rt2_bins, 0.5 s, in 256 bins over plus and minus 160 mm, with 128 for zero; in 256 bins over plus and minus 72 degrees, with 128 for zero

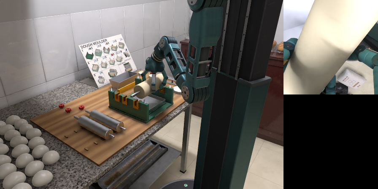R 82 -309 153, 0 0 -100, -39 92 0, 69, tips 0 -64 152, 28 16 150, -28 16 150. Base. Camera 639 608 644, -42 -79 -44, -88 47 -1

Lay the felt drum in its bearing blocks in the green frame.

0 129 127 119 128 128 128 162 128 128 128 128 128 128 128 128 128 128 128 128
